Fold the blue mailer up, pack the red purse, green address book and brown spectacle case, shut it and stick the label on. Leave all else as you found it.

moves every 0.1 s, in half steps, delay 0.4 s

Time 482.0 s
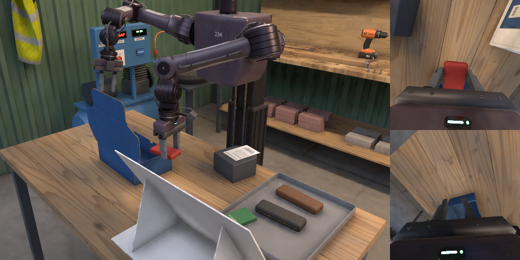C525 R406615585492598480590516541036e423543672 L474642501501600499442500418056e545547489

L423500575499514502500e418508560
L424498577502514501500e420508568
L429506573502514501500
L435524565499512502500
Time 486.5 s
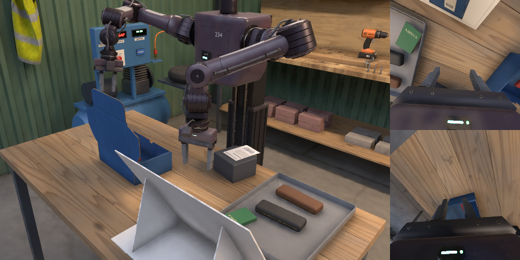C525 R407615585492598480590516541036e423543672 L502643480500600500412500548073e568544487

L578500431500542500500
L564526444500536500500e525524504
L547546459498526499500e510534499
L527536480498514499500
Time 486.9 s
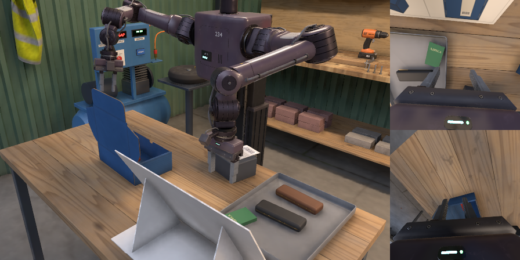C525 R407615585492598480590516541036e423543672 L520643464500600500433500575073e584548488

hold
L501498503
hold
L501500503500500500495
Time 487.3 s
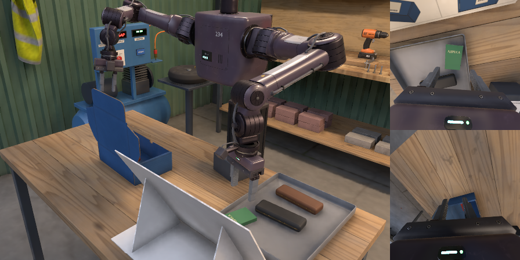C525 R407615585492598480590516541036e423543672 L533649452500600501452499588073e591553489

L505518503
L512540507500502500500
L516548509e501522498
L514546508e501526498
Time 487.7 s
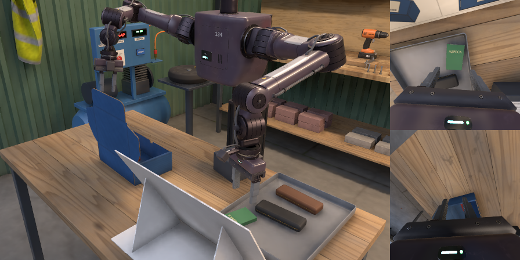C525 R407615585492598480590516541036e423543672 L533650452500600500453500588073e591554490

L508542507e493524496
L503540504
L501540503
L501536503
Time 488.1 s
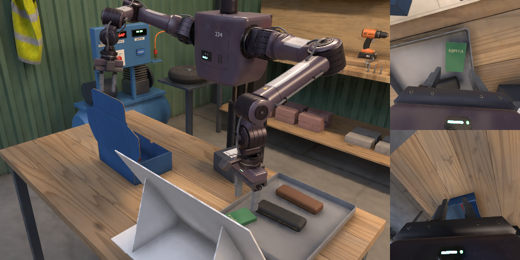C525 R407615585492598480590516541036e423543672 L535659453500600501454500589068e592557489

L501520503
hold
hold
L501498503500500500494
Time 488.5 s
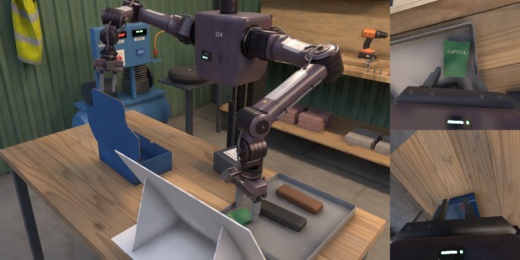C525 R407615585492598480590516541036e423543672 L536668453500600501454500589068e590561489

hold
hold
L500498500500500500494
hold
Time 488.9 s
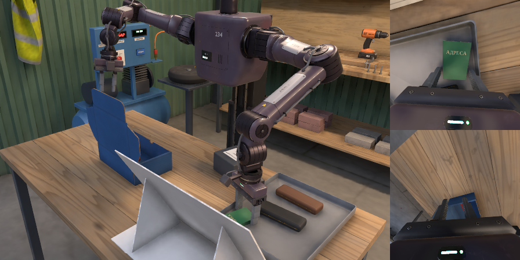C525 R407615585492598480590516541036e423543672 L536670453500600501454500589068e589562488

L501496503497500501494
hold
L501498503500500500494
hold
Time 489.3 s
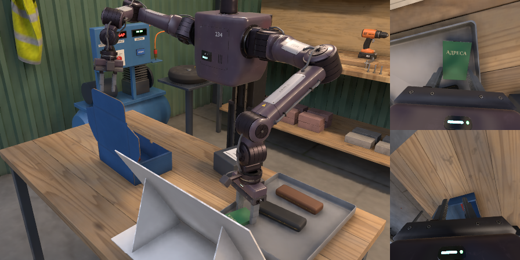C525 R407615585492598480590516541036e423543672 L536670453500600501454499589058e589562488

hold
L501492503
L501468503
L502438501
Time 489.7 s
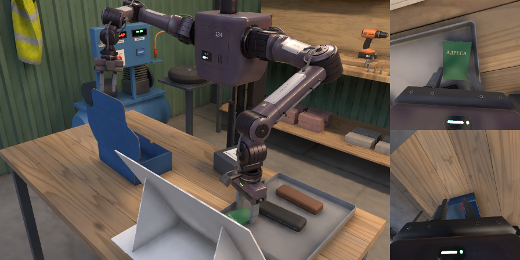C525 R407615585492598480590516541036e423543672 L536670453500600500454500589057e589562489

L501414503
L497400505
L482404517500490500500
L464420533501478498500
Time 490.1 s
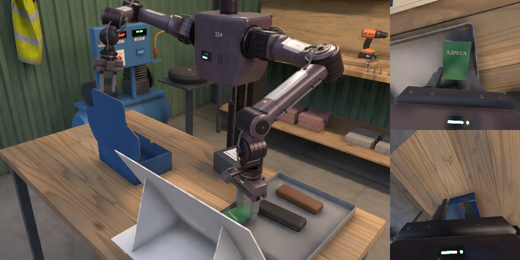C525 R407615585492598480590516541036e423543672 L536665453500600500454500589057e590561489

L441452550501468498500
L425482564500458500500e452484483
L419498570500454500500e446482482
L418500572500454500500e434478483
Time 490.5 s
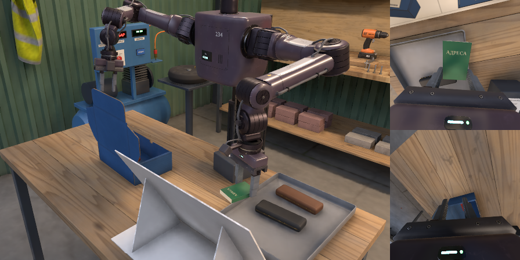C525 R407615585492598480590516541036e423543672 L533645455499600500449500586057e595558491

L421500571502454501500e431478485
L420498568501454503500e427486488
L420500568499454502500e418482492
L422502569500452500500e409484496
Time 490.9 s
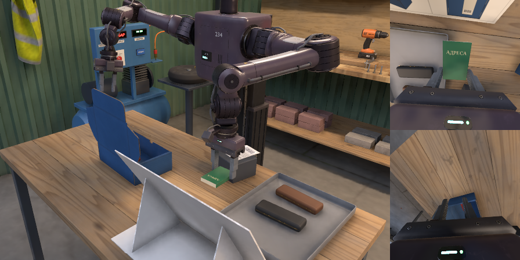C525 R406615585492598480590516541036e423543672 L517642469500600500425500566057e587554488

L420500568500452500500e411494500
L420500568500454500500e410492506
L421500566500454500500e409490512
L421498566499452502500e408494519
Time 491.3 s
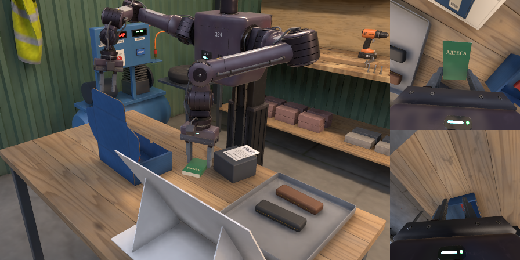C525 R407615585492598480590516541036e423543672 L499642484500600500407500536057e571550486

L422500569499452502500e410500524
L422502569502454501500e407494534
L421500566502454501500e407496541
L422498565499454502500
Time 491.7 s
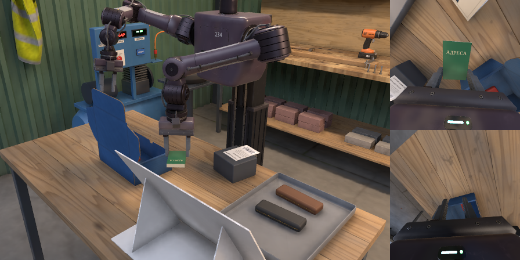C525 R406615585492598480590516541036e423543672 L481642499500600500400500501057e551548487

L423500567499454502500e417510548
L424504566500454500500e416506559
L433518557500460500500e426518558
L448538547499468502500e438536551
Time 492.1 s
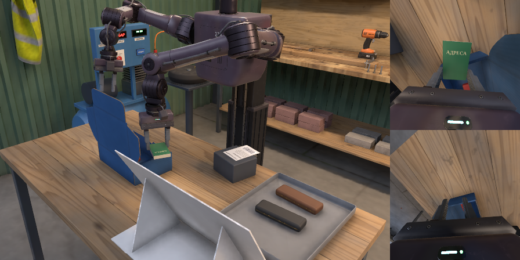C525 R406615585492598480590516541036e423543672 L462643514500600500406500466057e532547494

L472562526499480502500e463544530
L494576506
L504582497
L503580499
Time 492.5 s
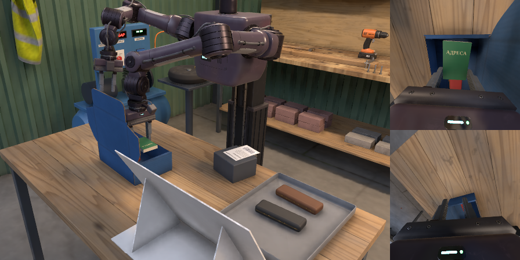C525 R406615586492598480590516541036e423543672 L446646528501600500421500438057e514549506

L504560500
L504534500
L503512499
hold
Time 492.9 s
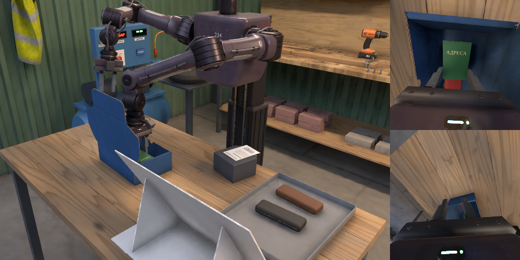C525 R406615585492598480590516541036e423543672 L444663530500600500425500434057e508559510

L503498499
hold
L504498502500500500513
hold
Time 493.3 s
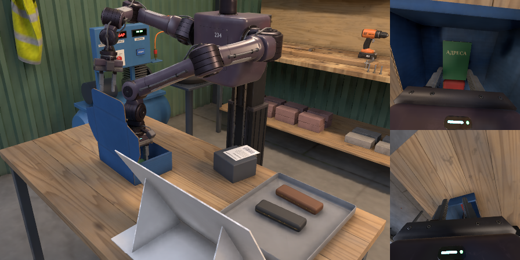C525 R406615585492598480590516541036e423544672 L443670530500600499425500434057e507565512

hold
hold
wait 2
L503492499
L503454499
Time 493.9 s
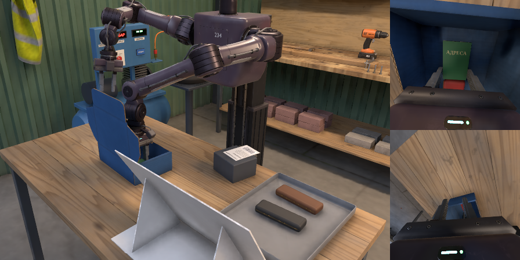C525 R406615585492598480590516541036e423544672 L444670530500600499425500434065e507565512

L505412498
L510394494
L519402485500502500500
L545436463500504500500
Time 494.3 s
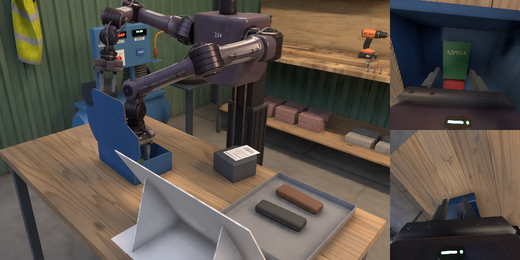C525 R406615585492598480590516541036e423544672 L444668530500600499425500434070e507565512

L569470440501506498500
L580490427503506499500
L582498428502506501500
L584498429500506500500e577490458
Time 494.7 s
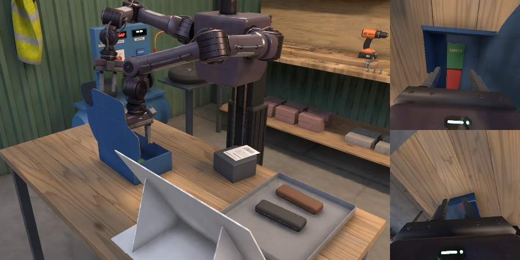C525 R406615586492598480590516541036e423544672 L446647527499600499424499435070e512554507

L583498431498506499500e575488466
L581500430500506500500e577492471
L581500430500506500500
L582498428500506500500
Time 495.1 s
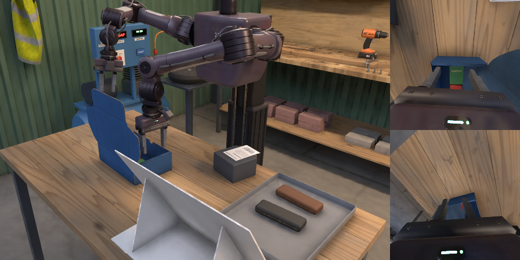C525 R406615585492598480590516541036e423544672 L463645512499600500421500438070e529551495

L582498428500506500500
L582500428501506498500
L581498430498506499500
L581498430498508499500e565500501
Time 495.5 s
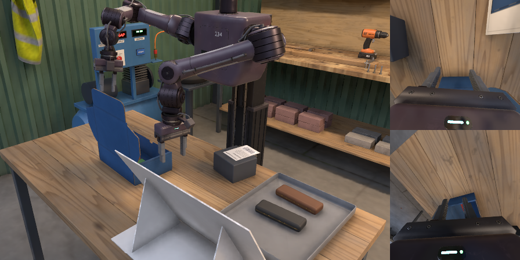C525 R406615585492598480590516541036e423543672 L481645496499600500419499442070e548548488

L581500430500508500500e559500505
L579498429500506500500e558504506
L581498430500506500500e553508508
L580498432498506499500e545508509
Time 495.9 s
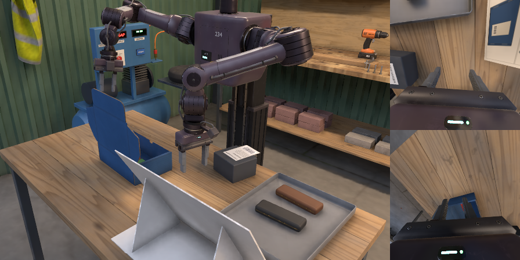C525 R407615585492598480590516541036e423543672 L499645480500600500416500446070e566549485

L581498430498506499500e543510509
L581498430498506499500e534506509
L581500430500506500500
L578498431500506500500
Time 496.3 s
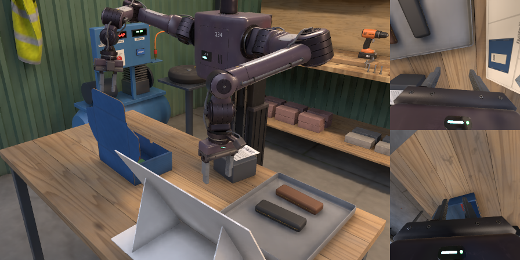C525 R407615585492598480590516541036e423543672 L516645464500600501413500451070e581550487

L580498432498506499500
L578498431498506499500
L575498436498506499500
L545498463
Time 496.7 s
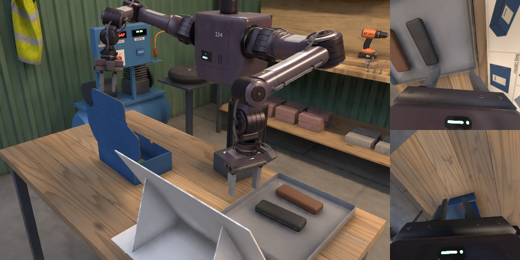C525 R407615585492598480590516541036e423543672 L534645448499600500411500455070e590552489

L515496490
hold
L498496504500500500500
hold
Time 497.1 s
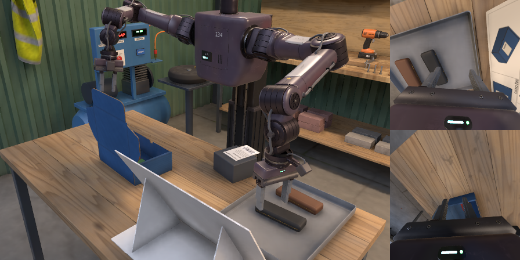C525 R407615585492598480590516541036e423543672 L551645433500600500409500458070e593554490

hold
B500499501
B499492510
B497478526
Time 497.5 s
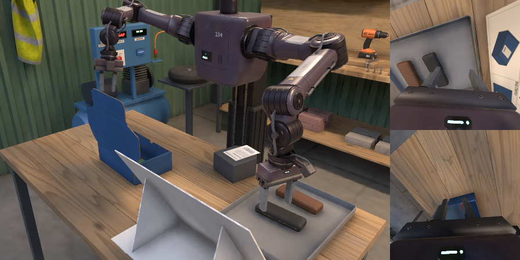C525 R407615585492598480590516541036e423543672 L551645433500600500409500459070e593554490

B495462543
B495451555
B495446561
B494446560
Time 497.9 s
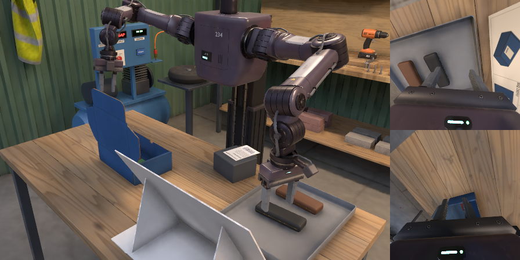C525 R406615583492598480589516543036e422543672 L554646434500600500410500457070e593554492

B495452554
B496463542
B498478527
hold
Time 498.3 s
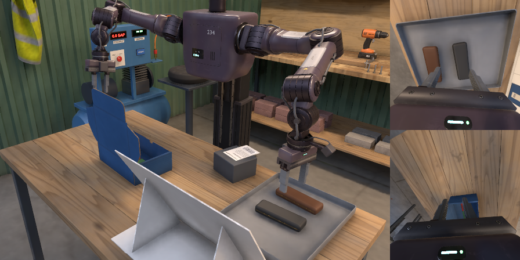C525 R399615580496597478580516557036e402544669 L570644458500600500418500442070e600554517

hold
hold
hold
L496494507
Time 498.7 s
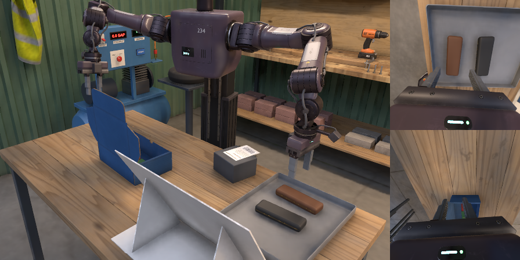C525 R395615575499598478573516566036e386543663 L578644473500600500426500433070e602554540

hold
hold
hold
hold
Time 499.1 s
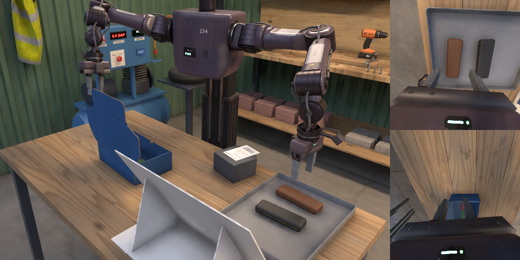C525 R397615574498598478574516566036e386543663 L580646472500600500425500433070e602554539

hold
L501524503500500500497
L502550501e487524486
L504562500e487530486
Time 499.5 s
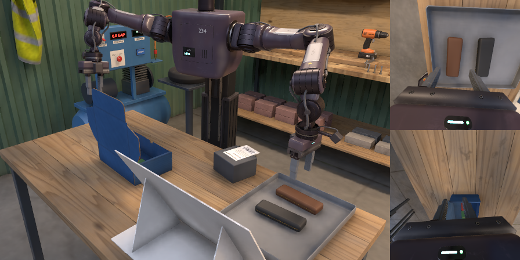C525 R396615575498598478574516566036e386543663 L579645472500600500425500434070e602554540

L504562500498502499500e486528488
L502556501e486524488
L502550501e483522489
L499548502e483524486
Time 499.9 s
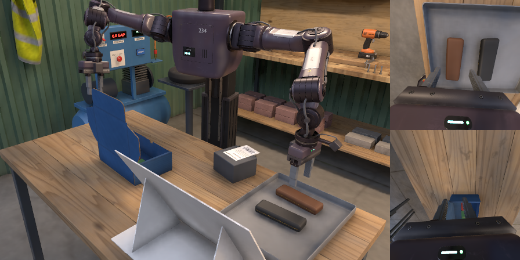C525 R396615575498598478574516566036e386543663 L580653472500600500425500433069e601556539

L499544502
L501524503
L501506503
hold
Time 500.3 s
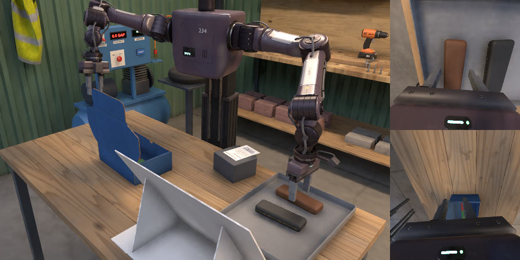C525 R396615575498598478574516566036e386543663 L580666472500600500425500434067e599561536

L498496504
L498496504500500500494
hold
hold
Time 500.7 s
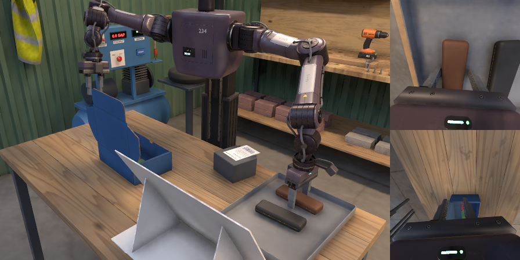C525 R396615575498598478574516566036e386543663 L580671472500600500425500434067e597564535

L499498502500500500494
L499498502500500500494
L501498503500500500494
L501498503500500500494
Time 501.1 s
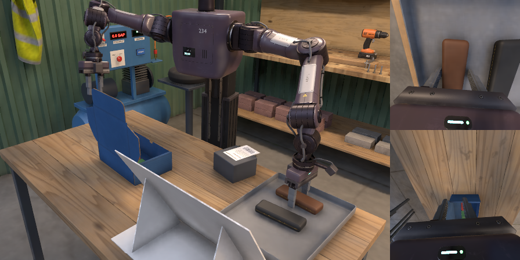C525 R396615575498598478574516566036e386543663 L580670472500600500425500434061e597564535

L501496503500500500494
hold
L499498502500500500494
hold
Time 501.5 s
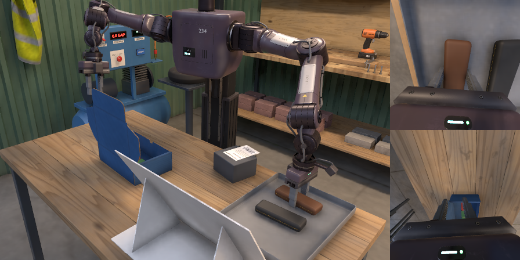C525 R396615575498598478574516566036e386543663 L580671472500600500425500434051e597564535

hold
L500492504
L500468504
L499438502
L501414503
L497400505
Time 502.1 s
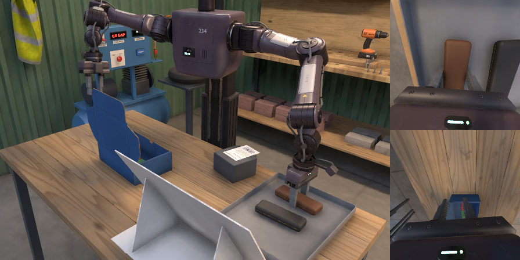C525 R396615575498598478574516566036e386543663 L580670472500600500425500434051e596564535

L479402514
L456418522500500500500
L430450533
L411480543e489490492
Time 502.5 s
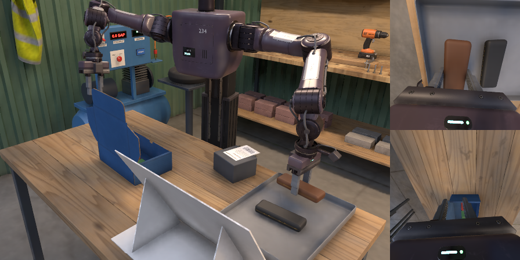C525 R396615575498598478574516566036e386543663 L580656472500600500425500434051e600561538

L406496547e481492485
L405500546e477492483
L405500546
L406498547
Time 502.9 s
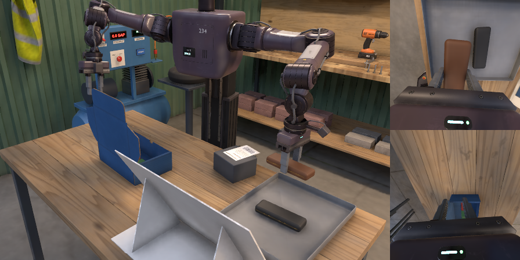C525 R396615575498598478574516566036e386543663 L569642477500600500425500434051e603557540

L406498547e458484473
L406500544e450478471
L406500544e445484471
L405500546e437488470
